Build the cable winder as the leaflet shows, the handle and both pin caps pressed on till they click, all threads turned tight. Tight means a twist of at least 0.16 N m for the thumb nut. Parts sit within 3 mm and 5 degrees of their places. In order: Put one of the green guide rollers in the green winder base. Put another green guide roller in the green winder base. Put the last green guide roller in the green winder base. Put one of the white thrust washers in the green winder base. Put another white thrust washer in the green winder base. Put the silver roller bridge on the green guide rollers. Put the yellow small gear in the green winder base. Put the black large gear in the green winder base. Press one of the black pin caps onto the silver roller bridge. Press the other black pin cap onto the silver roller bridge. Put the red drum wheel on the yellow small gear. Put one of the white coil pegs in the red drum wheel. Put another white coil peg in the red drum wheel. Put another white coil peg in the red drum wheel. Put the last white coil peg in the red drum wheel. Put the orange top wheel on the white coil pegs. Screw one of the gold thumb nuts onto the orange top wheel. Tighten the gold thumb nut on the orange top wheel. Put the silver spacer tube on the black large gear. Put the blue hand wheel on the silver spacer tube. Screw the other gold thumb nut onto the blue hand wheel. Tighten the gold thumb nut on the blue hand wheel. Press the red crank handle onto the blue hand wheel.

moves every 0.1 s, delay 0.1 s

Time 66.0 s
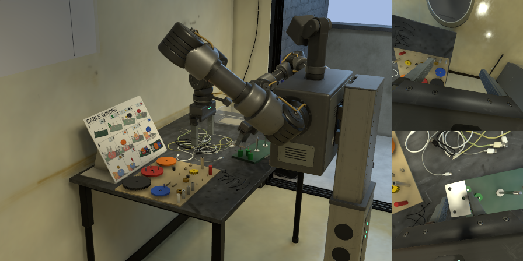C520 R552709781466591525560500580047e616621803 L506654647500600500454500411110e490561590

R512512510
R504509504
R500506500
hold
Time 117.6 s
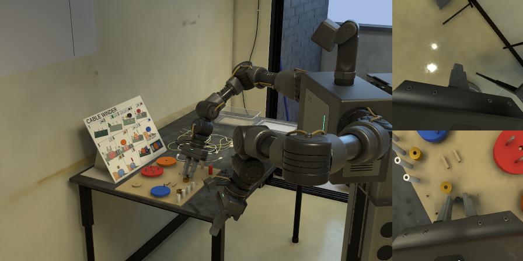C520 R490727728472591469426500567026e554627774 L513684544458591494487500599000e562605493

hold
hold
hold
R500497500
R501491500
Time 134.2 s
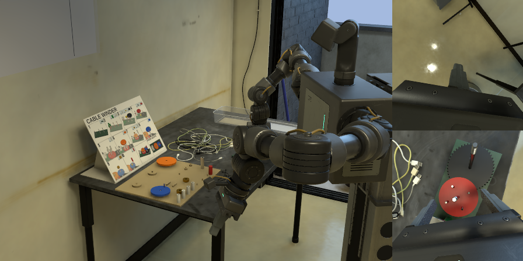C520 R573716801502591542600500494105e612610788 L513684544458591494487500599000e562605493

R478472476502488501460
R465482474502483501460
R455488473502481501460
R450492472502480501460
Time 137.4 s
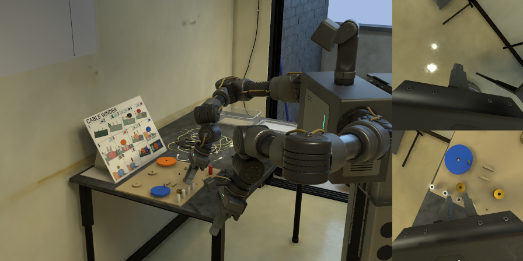C520 R491717691459591492482501598026e534639755 L513684544458591494487500599000e562605493

hold
R500499500
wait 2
R501506500500500501500
R501513500
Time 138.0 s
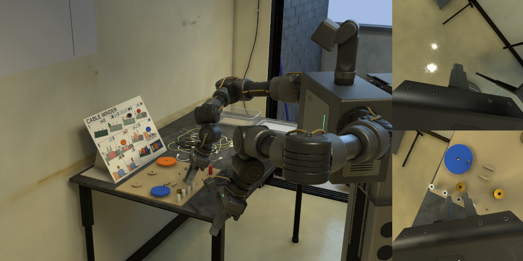C520 R491717691459591492482501598026e534639755 L513684544458591494487500599000e562605493

R502517500
R501516500
R501511500
R500507500
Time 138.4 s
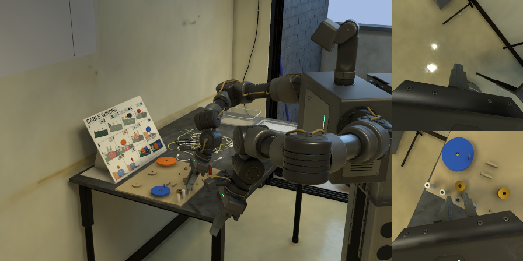C520 R491723691458590492482501598026e536643755 L513684544458591494487500599000e562605493

hold
hold
hold
R500500500501500500474
hold
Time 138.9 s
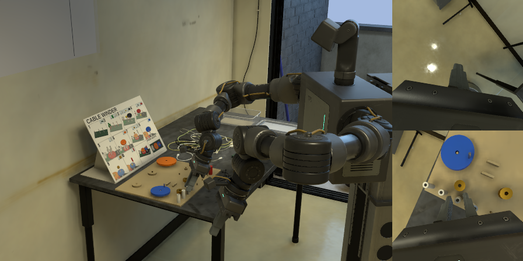C520 R491724691458590492482501598026e536643755 L513684544458591494487500599000e562605493

hold
hold
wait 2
R500496500
R500490500
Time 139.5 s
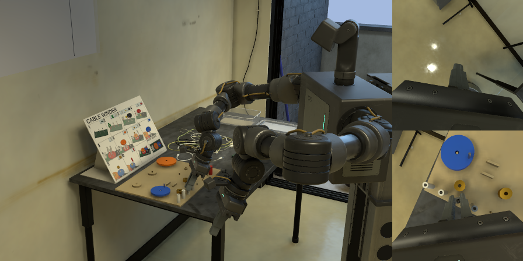C520 R491724691458590492482500598013e535643754 L513684544458591494487500599000e562605493

R501480503500499500500
R503469508500498500500
R508466521500496500500
R513470536500495500500
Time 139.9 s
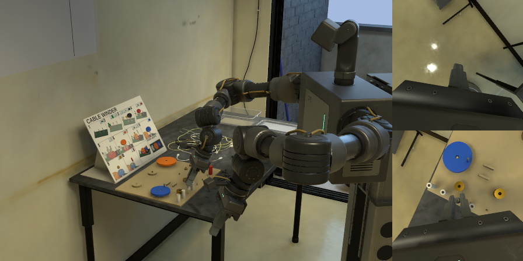C520 R492717693458590492481500598013e536639756 L513684544459591494487500599000e562605493

R518477549500494500500
R520480556499494500500
R520483556499494500500
R520484556500493500500
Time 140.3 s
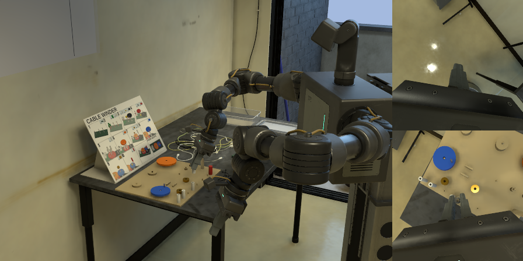C520 R497707709459590489473500596013e551632772 L513684544458591494487500599000e562605493

R522486555500492500500
R524488555500492500500
R527490555500492500500
R529491553500492500500
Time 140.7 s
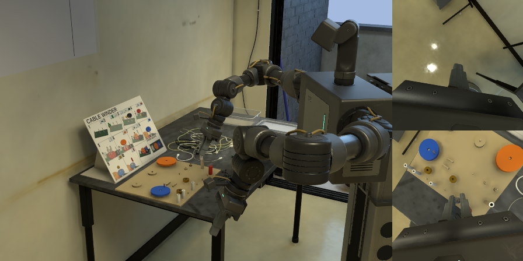C520 R507701734460590484463500593013e581623786 L513684544458591494487500599000e562605493

R532493552500491500500
R534495550500490500500e554486506
R537498550500489500500e550489501
R539499549500489500500e547490499
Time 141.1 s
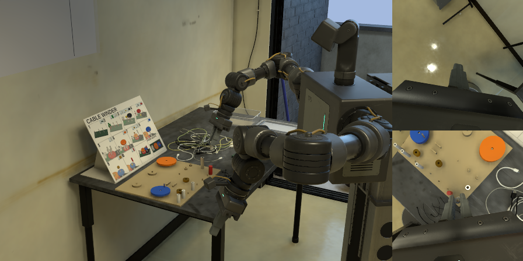C520 R519698754462590479451500587013e603617789 L513684544458591494487500599000e562605493

R541501547500490499500
R542502546500490499500
R543503545500490500500
R543504544500490500500
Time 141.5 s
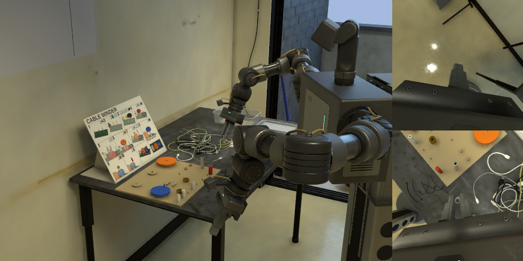C520 R535698772466590474439500580013e618612788 L513684544458591494487500599000e562605493

R544504543501490500500e522491495
R544505543501490500500
R544505542500490500500
R546506543500490499500
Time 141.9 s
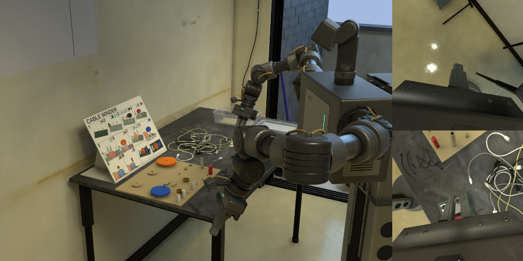C520 R549700787469590470431500572013e624609787 L513684544458591494487500599000e562605493

R544507542500490499500
R543511541500490500500
R536515534501491500500
R525520524501493500500e485502503
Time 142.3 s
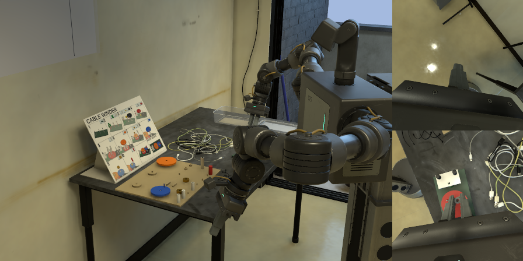C520 R567703804474590466421500562013e623605786 L513684544458591494487500599000e562605493

R514519513e484504503
R506515505e490502502
R501508501
R500505499
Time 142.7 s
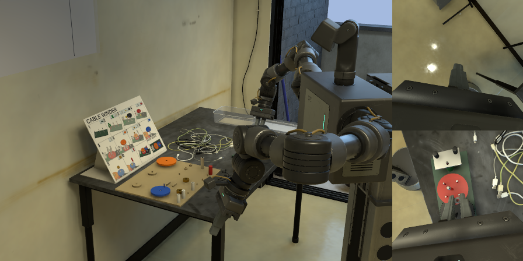C520 R574710811476590465418500557013e617607788 L513684544458591494487500599000e562605493

R500501500500500500500
hold
hold
hold
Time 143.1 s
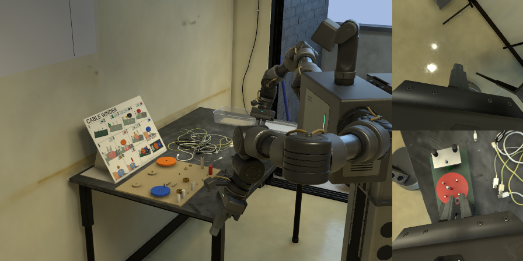C520 R574711811476590465418500557013e617607788 L513684544458591494487500599000e562605493

R498500498
R496501496
R494502495e496497500
R495502495e496496500
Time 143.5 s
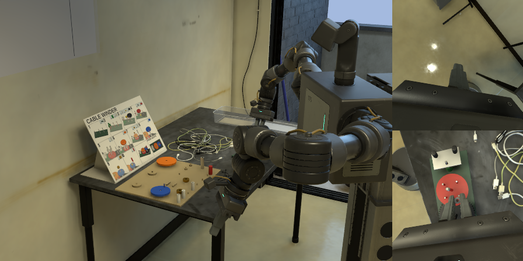C520 R573711810476590465418500557013e617607788 L513684544458591494487500599000e562605493

R497503496
R499504498
R500507500
R500509501
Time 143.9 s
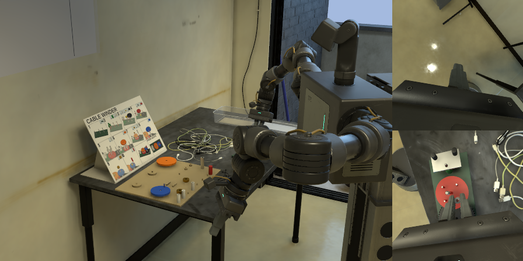C520 R572713809476590465418500557013e616606788 L513684544458591494487500599000e562605493

R500511500
R500511499
R500507499
hold
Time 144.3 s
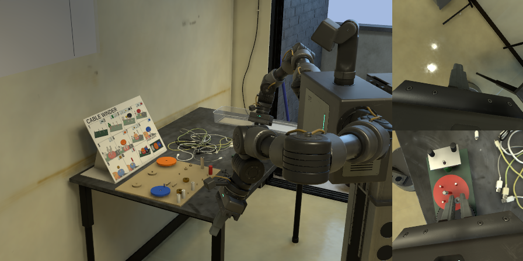C520 R571717809476590465418500557013e614609788 L513684544458591494487500599000e562605493

hold
hold
R500500500500499500510
R500500500500499500508
R500500500500500500500
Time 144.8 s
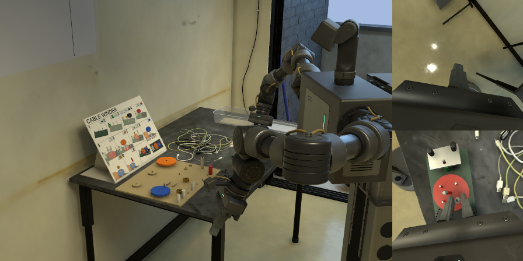C520 R571717809476590465417500556023e614609788 L513684544458591494487500599000e562605493

hold
R500496500
R500490500
R500478500
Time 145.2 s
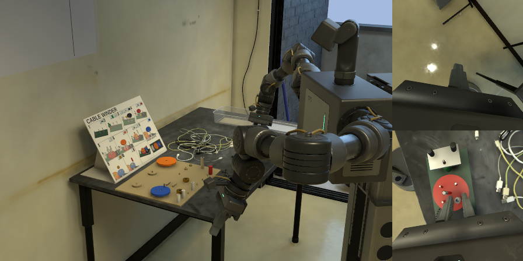C520 R571716809476590465418500557021e614609788 L513684544458591494487500599000e562605493

R499463499
R491458490500503500500
R477466476500509500500e520482493
R464479463500512500505e519493495
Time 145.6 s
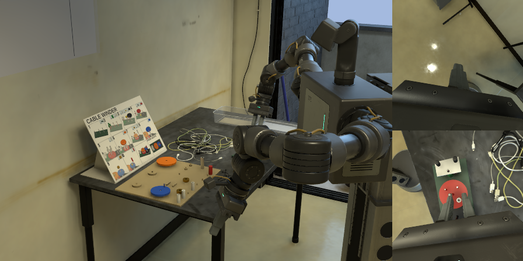C520 R569703807475591466419500559021e618601787 L513684544458591494487500599000e562605493

R458489458499512500500e512502498
R456495457499510500500e503506501
R455499455499509500500e494512504
R455501455500508500500
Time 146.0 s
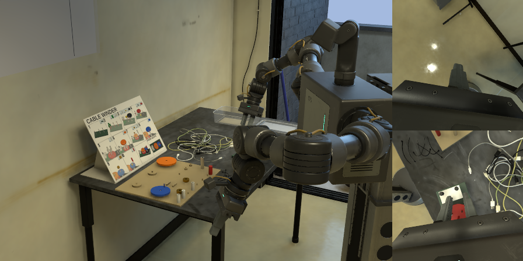C520 R554699791470590470429500571026e623600786 L513684544458591494487500599000e562605493

R456502455500508500500
R457503455500509500500
R457503455500509501500
R458503454500510501500
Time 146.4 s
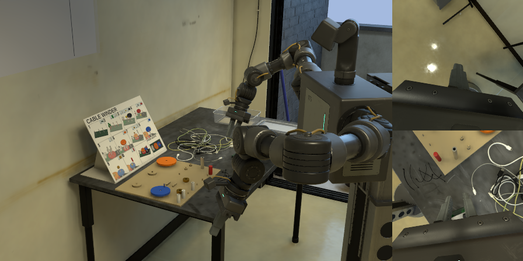C520 R537700773467591474438500578026e616606788 L513684544458591494487500599000e562605493

R459503453500510501500
R461505452500510500500
R462506451500510500500
R463507450
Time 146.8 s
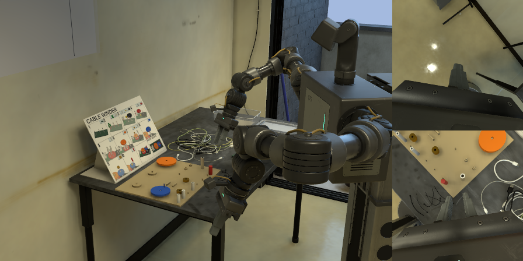C520 R520702752463591479450500587026e598615789 L513684544458591494487500599000e562605493

R465507448500499500500
R469509447500491500500
R474510446500484500500
R477511446500481500500
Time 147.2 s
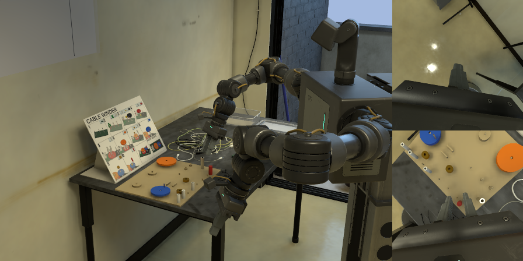C520 R507705731465591476443500582026e578626785 L513684544458591494487500599000e562605493

R479512445500480500500
R480513444500481500500e451520477
R480514443500483500500
R483514451500486500500
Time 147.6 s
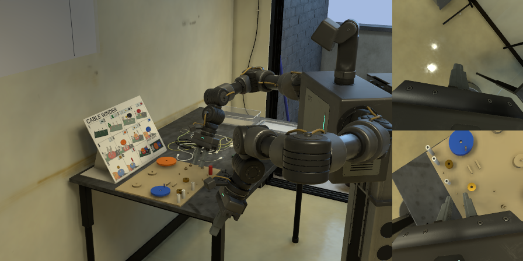C520 R499710710472591468424500565026e559634776 L513684544458591494487500599000e562605493

R489514464500489500500
R494514480500492500500
R498512492
R500508498
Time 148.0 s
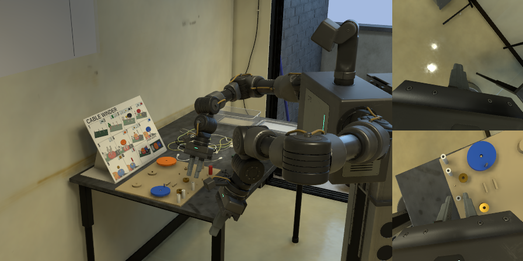C520 R496716699477591465417500556026e551639770 L513684544458591494487500599000e562605493

R500504501
R500501500
hold
hold
hold
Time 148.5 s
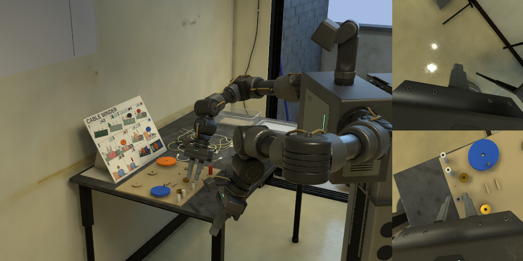C520 R496717700477591465417500556026e551640770 L513684544458591494487500599000e562605493

R500506500
R500512500500500501500
R500516500
R500516501
R500511501
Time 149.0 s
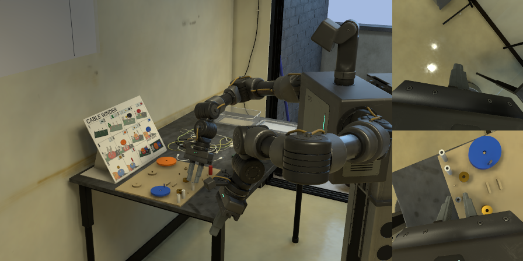C520 R496721699476590465417500556026e551641769 L513684544458591494487500599000e562605493

R501506500
hold
hold
R500500500
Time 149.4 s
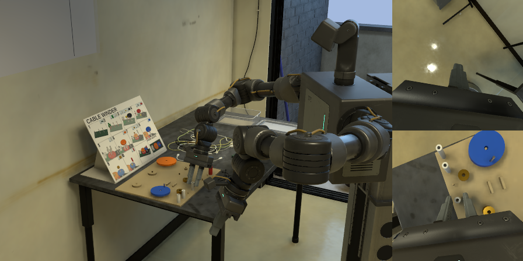C520 R496724700476590465417500556026e551643769 L513684544458591494487500599000e562605493

R500500500500500500474
hold
R500500500
hold
hold
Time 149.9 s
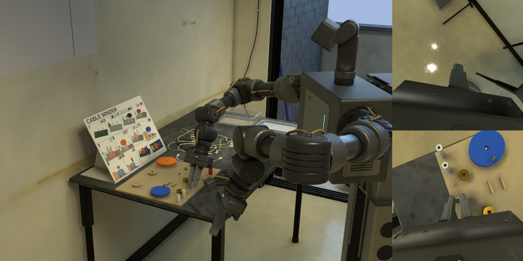C520 R496724700476590465417500556013e551643769 L513684544458591494487500599000e562605493

hold
R500496500
R500490500
R502482504500502500500
R505476511500506500500
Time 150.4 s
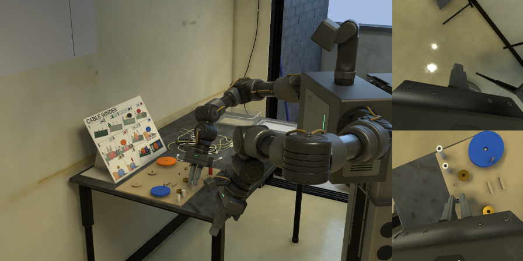C520 R496722700476590465417500556013e551642769 L513684544458591494487500599000e562605493

R510473524500510500500
R517473538500512500500
R522475549500513499500
R523477553499514500500
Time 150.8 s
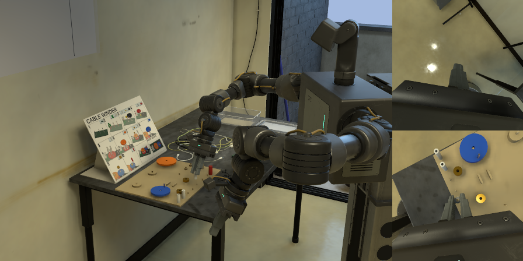C520 R501711711471590469426499567013e563633778 L513684544459591494487500599000e562605493

R524479554499516500500
R525481553500518500500
R528483553500519500500
R530486553500519500500
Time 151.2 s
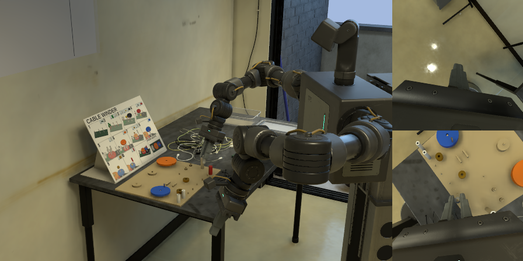C520 R510703731465590475442500582013e583623787 L513684544458591494487500599000e562605493

R533490553500516499500
R535493552500512499500e552475504
R537496549500508500500
R538499548500507500500
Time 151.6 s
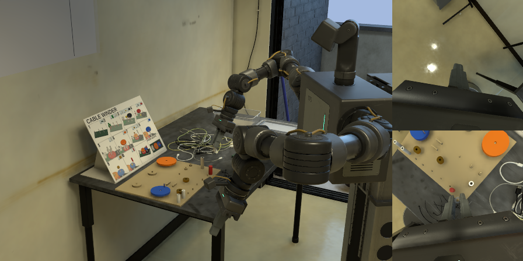C520 R523700752461590482459500591013e604613789 L513684544458591494487500599000e562605493

R540502548501506500500
R540504547500505500500
R542506546500505500500
R542507544500506500500e536488491
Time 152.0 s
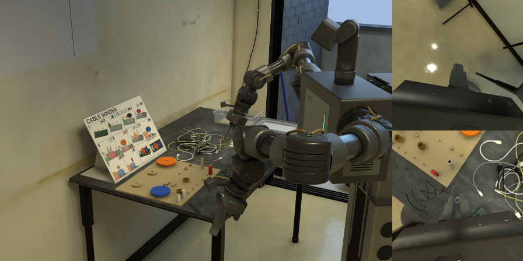C520 R536700768460590486466500594013e617606788 L513684544458591494487500599000e562605493

R543508544501506500500e533491491
R543509544500506500500e530494491
R543509544500506500500
R542510543500506500500
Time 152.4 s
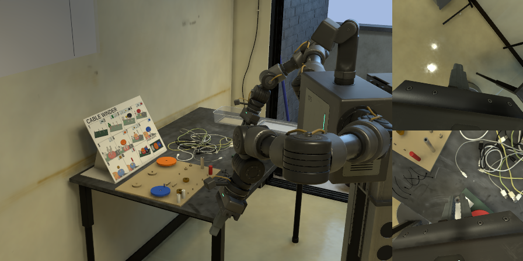C520 R554704788459590489474500597013e632601783 L513684544458591494487500599000e562605493

R536510537501505500500
R528512529501504500500
R516512517500503500500
R507512508
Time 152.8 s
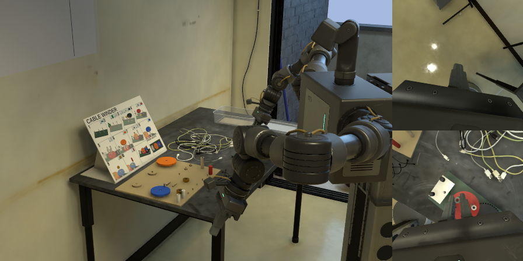C520 R567708801458590492480500598013e636602782 L513684544458591494487500599000e562605493

R501508502
R500504500
hold
hold
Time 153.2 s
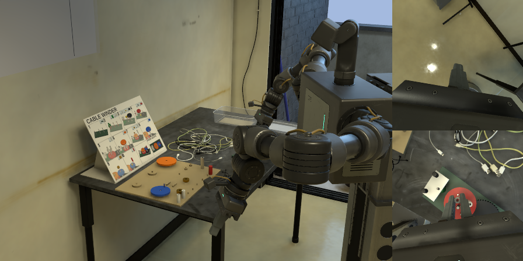C520 R568711803458590492481500598013e635603783 L513684544458591494487500599000e562605493

hold
hold
R497501499
R495501498
R493501498
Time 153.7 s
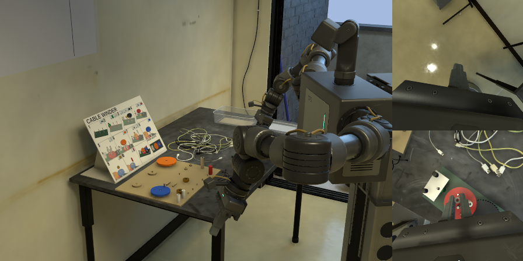C520 R568711802458590492481500598013e635603783 L513684544458591494487500599000e562605493

R493501498
R496503499
R498505499
R500508500
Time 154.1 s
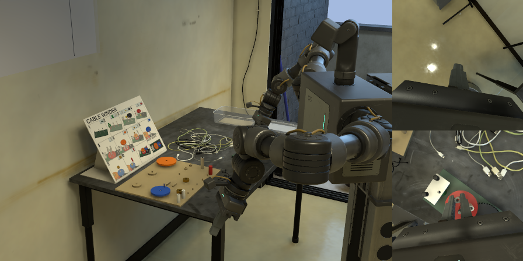C520 R565712802458590492481500598013e634604783 L513684544458591494487500599000e562605493

R500509500e498509502
R501511500
R500511500
R501508500
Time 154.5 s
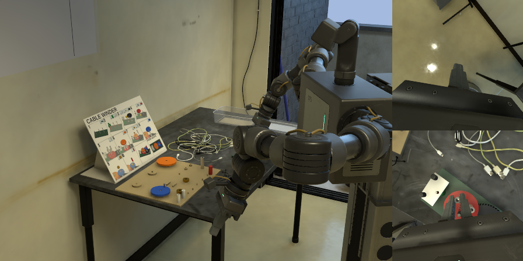C520 R565716802458590492481500598013e633607784 L513684544458591494487500599000e562605493

R500503500
hold
hold
R500500500500500500510
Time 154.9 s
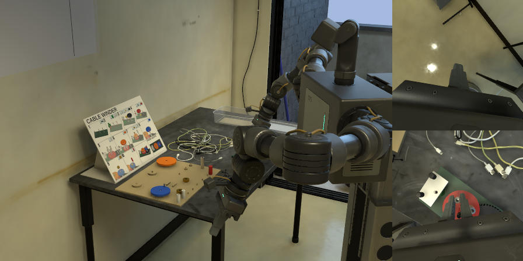C520 R565717802458590492481500598013e632608785 L513684544458591494487500599000e562605493

R500500500500500500508
hold
hold
R500499500
R500494500
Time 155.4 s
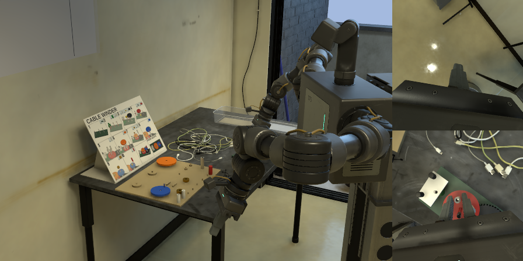C520 R565717802458590492481500598021e632608784 L513684544458591494487500599000e562605493

R499487499
R493479493
R485475485500500500505
R473478474
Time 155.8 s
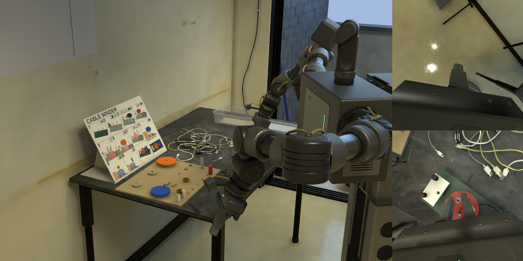C520 R565713801458590492482500598021e633605784 L513684544458591494487500599000e562605493

R464485465e487500504
R458490460e482506506
R457492460e476509508
R458493460e470510508
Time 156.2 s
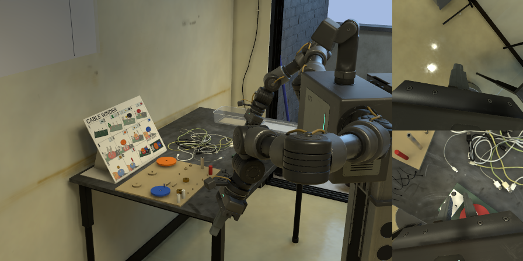C520 R552706789458590492481500598026e630604785 L513684544458591494487500599000e562605493

R457492459e468512509
R458494457
R458493457
R460496456
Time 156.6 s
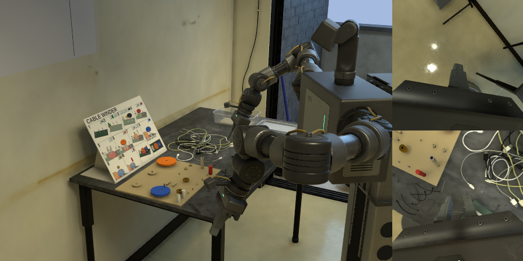C520 R536703773458590492481500598026e618608788 L513683544458591494487500599000e562605493

R462497455
R463499453
R464500452
R467501451
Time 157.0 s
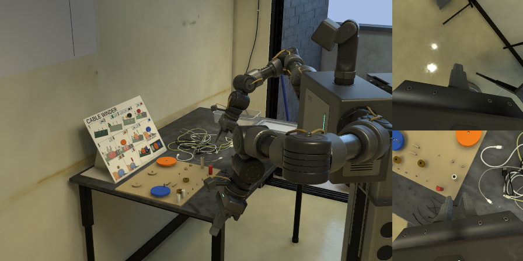C520 R521702755458590492481500598026e600615789 L513684544458591494487500599000e562605493

R468502450
R470504449
R472506448
R474508447
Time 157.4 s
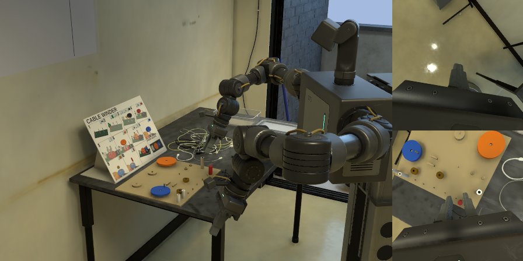C520 R509703736458590492481500598026e578625785 L513684544458591494487500599000e562605493

R476509446e440518471
R477510446e441516465
R478510446e444516462
R479511445500500499500
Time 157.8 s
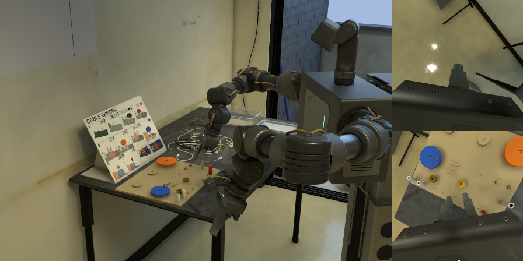C520 R499706715458590492481500598026e555633774 L513684544458591494487500599000e562605493

R479511446e450511456
R480511447e454505454
R481511451e460500456
R485512461e470499464
